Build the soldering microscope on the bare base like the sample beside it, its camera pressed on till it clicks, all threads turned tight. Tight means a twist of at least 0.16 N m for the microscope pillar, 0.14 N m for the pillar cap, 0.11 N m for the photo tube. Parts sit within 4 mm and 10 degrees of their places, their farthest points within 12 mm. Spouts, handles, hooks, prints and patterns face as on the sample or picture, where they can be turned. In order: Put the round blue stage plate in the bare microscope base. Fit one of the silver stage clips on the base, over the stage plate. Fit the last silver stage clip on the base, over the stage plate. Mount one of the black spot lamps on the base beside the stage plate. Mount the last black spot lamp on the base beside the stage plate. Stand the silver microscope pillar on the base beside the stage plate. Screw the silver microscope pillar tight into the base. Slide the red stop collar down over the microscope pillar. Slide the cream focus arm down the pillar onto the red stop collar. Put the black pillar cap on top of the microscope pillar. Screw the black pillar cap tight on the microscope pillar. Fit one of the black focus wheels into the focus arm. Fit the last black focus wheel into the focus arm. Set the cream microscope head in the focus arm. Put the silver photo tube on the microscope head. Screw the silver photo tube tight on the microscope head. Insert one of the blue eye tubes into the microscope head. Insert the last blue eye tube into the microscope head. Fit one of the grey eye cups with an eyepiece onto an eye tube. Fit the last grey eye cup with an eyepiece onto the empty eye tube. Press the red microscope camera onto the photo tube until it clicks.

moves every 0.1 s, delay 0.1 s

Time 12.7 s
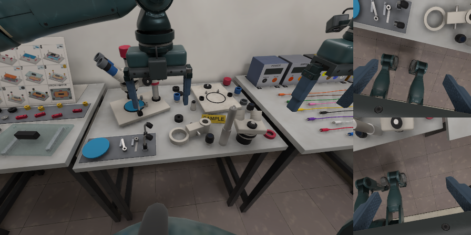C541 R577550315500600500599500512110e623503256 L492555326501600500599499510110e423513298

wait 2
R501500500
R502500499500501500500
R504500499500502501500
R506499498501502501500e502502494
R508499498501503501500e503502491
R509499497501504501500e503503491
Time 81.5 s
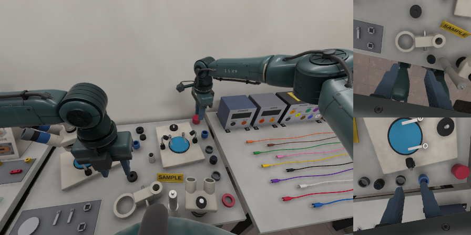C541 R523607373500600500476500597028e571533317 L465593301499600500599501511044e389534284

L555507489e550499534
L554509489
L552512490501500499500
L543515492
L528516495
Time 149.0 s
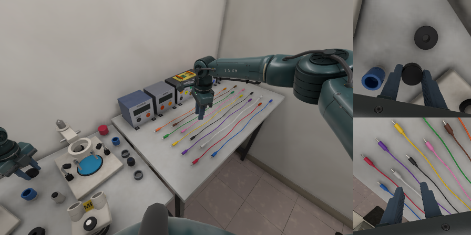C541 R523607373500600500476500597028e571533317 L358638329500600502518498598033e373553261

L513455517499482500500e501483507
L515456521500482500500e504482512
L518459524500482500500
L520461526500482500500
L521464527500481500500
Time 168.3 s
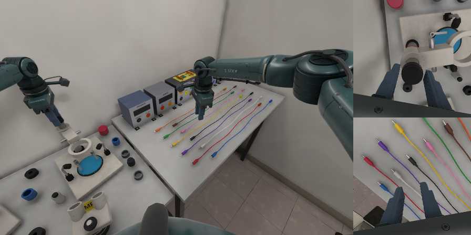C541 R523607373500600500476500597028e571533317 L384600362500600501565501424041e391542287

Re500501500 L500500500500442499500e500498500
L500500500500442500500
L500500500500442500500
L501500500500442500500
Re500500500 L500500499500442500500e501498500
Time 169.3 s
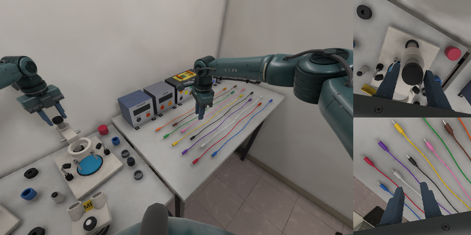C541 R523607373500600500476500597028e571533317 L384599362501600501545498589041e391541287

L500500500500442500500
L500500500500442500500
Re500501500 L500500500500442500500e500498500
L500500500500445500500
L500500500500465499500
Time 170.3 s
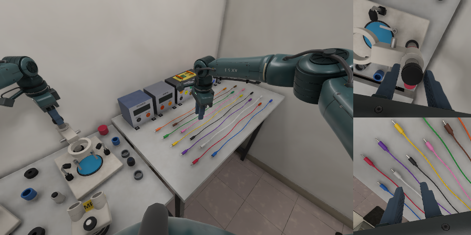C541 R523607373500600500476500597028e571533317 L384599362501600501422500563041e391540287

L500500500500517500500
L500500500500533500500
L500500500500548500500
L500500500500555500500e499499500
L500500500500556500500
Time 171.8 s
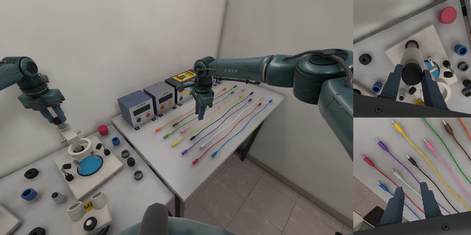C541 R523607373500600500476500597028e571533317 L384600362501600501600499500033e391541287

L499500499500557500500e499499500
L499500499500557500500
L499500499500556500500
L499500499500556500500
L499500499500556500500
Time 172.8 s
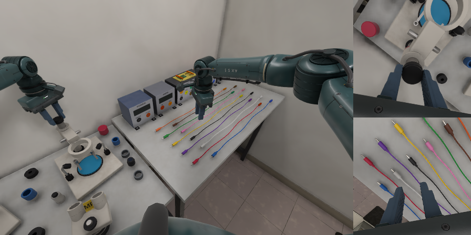C541 R523607373500600500476500597028e571533317 L384600362501600501458501409032e392542287

L500500499500544500500e499498499
L500500499500530500500
L500500499500515500500
L499500500500506500500
hold
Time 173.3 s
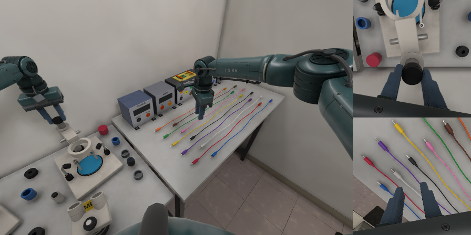C541 R523607373500600500476500597028e571533317 L384600362501600501412501453032e391541287

hold
L499500500500492500510
L499500500500483500509
L500500500500469500500
L501500500500457500500
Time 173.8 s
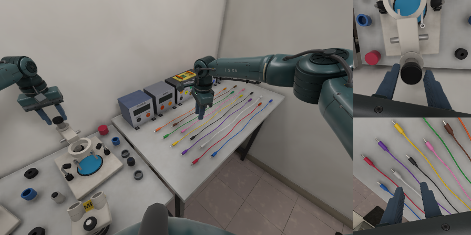C541 R523607373500600500476500597028e571533317 L384600362501600501417501444041e391542287

L501500500500451500500e499498500
L500500500500450500500
L500499500500450500500
L500500500500453500500
L500500500500469500500
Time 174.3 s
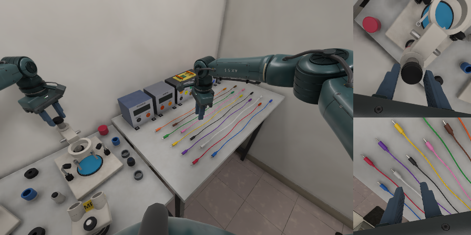C541 R523607373500600500476500597028e571533317 L384600362501600501486502401041e391542287

hold
hold
hold
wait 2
L501501500
hold
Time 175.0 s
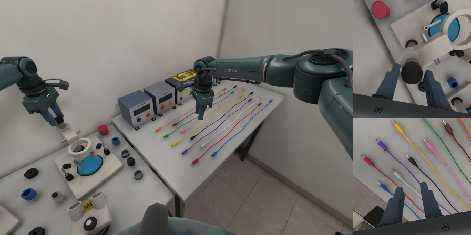C541 R523607373500600500476500597028e571533317 L384600362501600502513501401041e391542286

L500501500
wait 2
L500500501500508500460
L500500500500517500500
L500500500500529500500e500497501
L500500500500538500500
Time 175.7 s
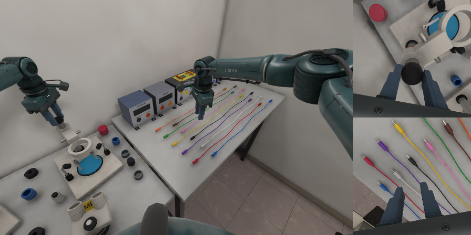C541 R523607373500600500476500597028e571533317 L384600362501600501502501400034e391542287

L500500500500543501500
L500500500500545500500
L500500500500545500500
L500500500500544500500
L500500499500537500500
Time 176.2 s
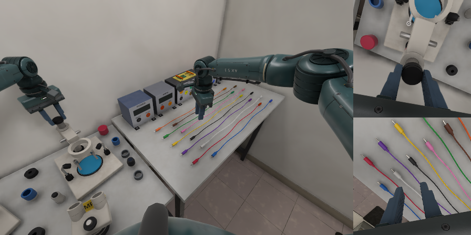C541 R523607373500600500476500597028e571533317 L384600362501600501430501428034e391542287

L500500499500526500500e499497500
L500500500500514500500
L500500500500506500500
hold
hold
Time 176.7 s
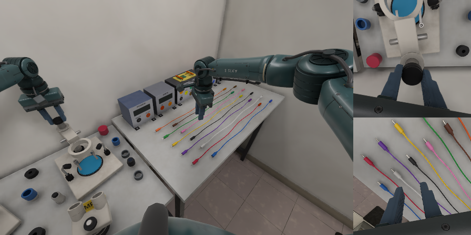C541 R523607373500600500476500597028e571533317 L384600362501600501412501453032e392542287

L500500500500493500510
L500500500500482500509
L500500500500466500500
L499500500500452500500
L499500500500445500500
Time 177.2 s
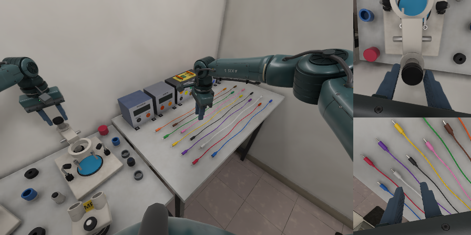C541 R523607373500600500476500597028e571533317 L384600362501600501433501426041e391542287

L500500500500443500500e499497499
L500500500500442500500
L500500500500442500500
L500500500500443500500
Re500500500 L500500500500443500500e500498500
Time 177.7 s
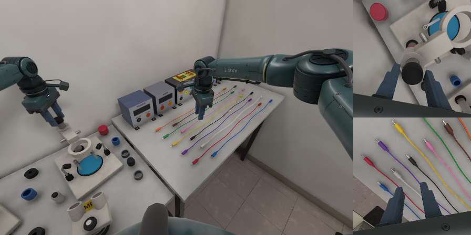C541 R523607373500600500475500597028e571533317 L384600362501600501528501404041e391542287

L500500500500443500500
L501500500500443500500
L501500500500443499500
L500500500500442499500e500498501
L499500500500442500500
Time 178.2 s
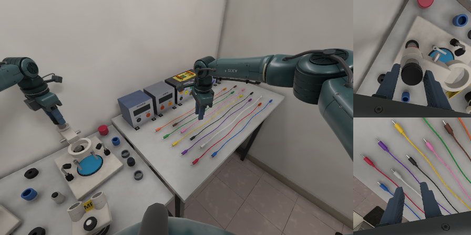C541 R523607373500600500476500597028e571533317 L384600362501600502596500473041e391542287

L500500500500443500500
L501500500500443500500
Re500501500 L500500500500443500500e501498501
L500500500500443500500
L500499500500442499500
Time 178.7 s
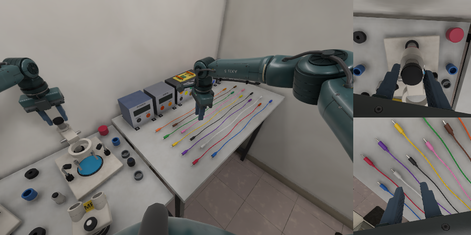C541 R523607373500600500476500597028e571533317 L384601362500600501579499561041e391542287

L500500499500442499500
Re500500500 L499501499500443500500e500498500
L500500500500443500500
L501499501500443500500
L500500500500442500500
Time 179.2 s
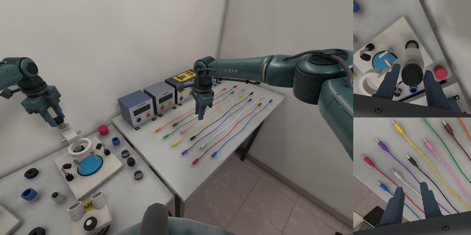C541 R523607373500600500476500597028e571533317 L384600362501600501489499599041e391541287

Re500501500 L500501500500446500500e500498500
L500500500500465500500
hold
hold
hold
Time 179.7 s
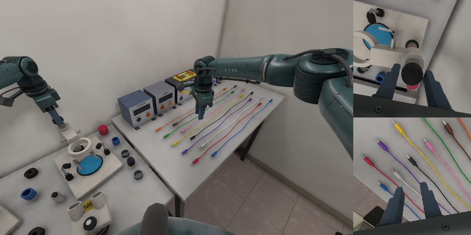C541 R523607373500600500476500597028e571533317 L384600362500600501426500567041e391540287

L499500500500508500460
L499500500500518500500
L500500500500534500500
L500500500500547500500
L500500500500554500500
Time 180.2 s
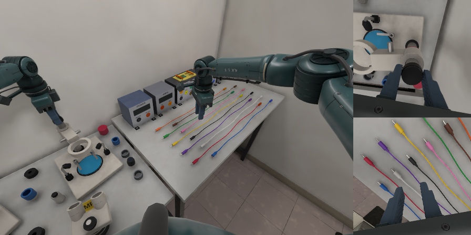C541 R523607373500600500476500597028e571533317 L384600362501600501453499588033e391541287

L499501500500556500500e499499500
L500501500500558500500
L501500500500558500500
L501500500500558500500
L500500500500557500500e499499499
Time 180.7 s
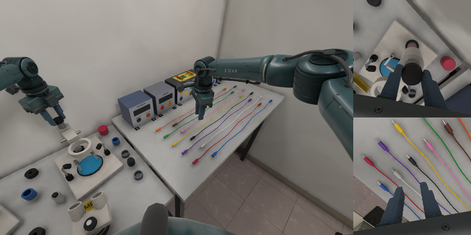C541 R523607373500600500476500597028e571533317 L384600362501600501538499592032e391541287

L500500500500558500500
L500500500501558500500
L500500500500558500500
L500500500500557500500e499499499
L500500500500558500500
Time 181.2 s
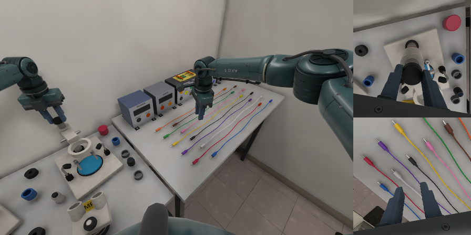C541 R523607373500600500476500597028e571533317 L384600362501600501598499519033e391542287

L500500500500558500500
L500500500500558500500
L500500500500558500500e499498499
L500500500500558500500
L500500500500558500500
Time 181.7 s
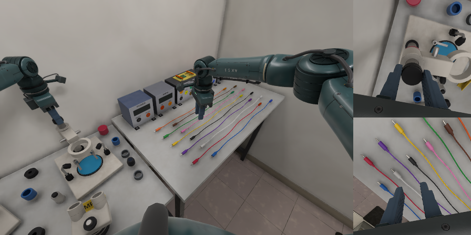C541 R523607373500600500476500597028e571533317 L384600362501600501562501421034e391541287

L500500500500558500500
L499500500500557500500
L500500500500558500500e499498499
L500500500500558500500
L500500500500558500500
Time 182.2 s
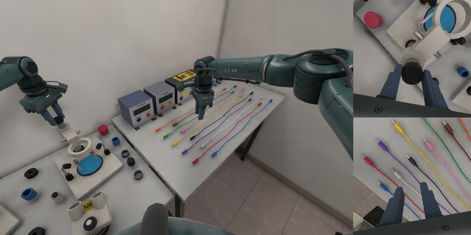C541 R523607373500600500476500597028e571533317 L384600362501600501467501406032e391541287

L500500500500555500500
L500500500500544500500
L500500500500530500500
L500500499500515500500
L500500499500506500500
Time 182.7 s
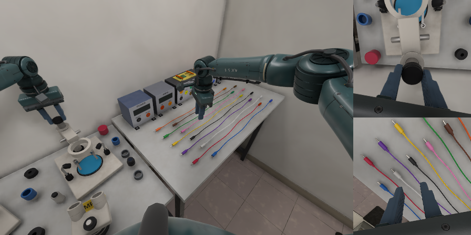C541 R523607373500600500476500597028e571533317 L384600362501600501412501452032e391542287

hold
hold
hold
hold
L500500500500500500528
hold
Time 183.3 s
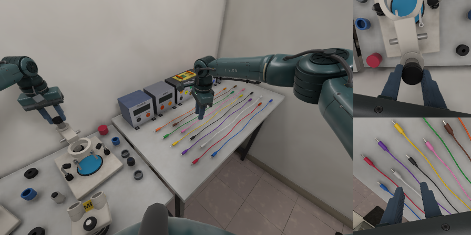C541 R523607373500600500476500597028e571533317 L384600362501600501412501453032e391542287

hold
hold
hold
hold
L500499500
L500496500
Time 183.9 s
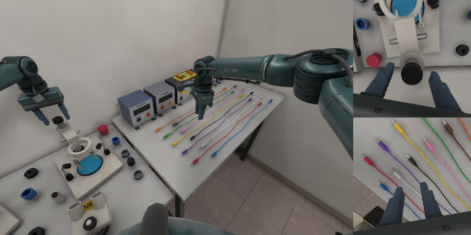C541 R523607373500600500476500597028e571533317 L384600362501600501412501453060e391542287

L500490499
L500483498500498501500e498489498
L502481492500494503500e490486489
L506485480501490505500
L506496468501487507500
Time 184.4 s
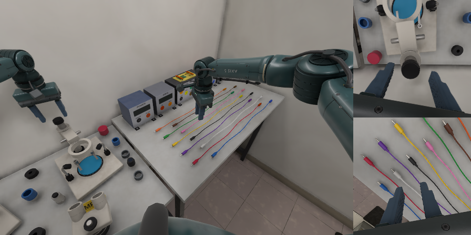C541 R523608373500600500476500597028e571533317 L385594360498600501414499449060e389540285

L504507461501484508500
L500517461502483508500
L495524463502483508500
L489530468503483508500
L483532474503483508500
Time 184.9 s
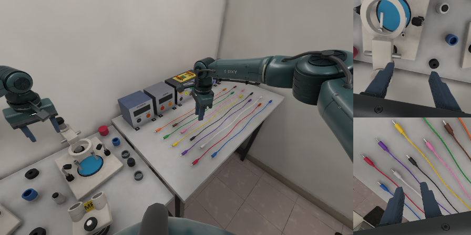C541 R523608373500600500476500597028e571533317 L385601341483599502433490426060e376540268

L477534480504484508500e492507485
L473534485504484508500e495506489
L471534491505484508500
L469533496506484508500
L468533498506484508500
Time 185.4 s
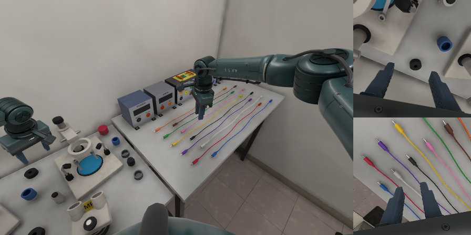C541 R523607373500600500476500597028e571533317 L372617333468595503459489409060e372543261

L467533501506485508500
L468533503507485508500
L470533504508485509500
L475529503507487508500
L482523502505491506500
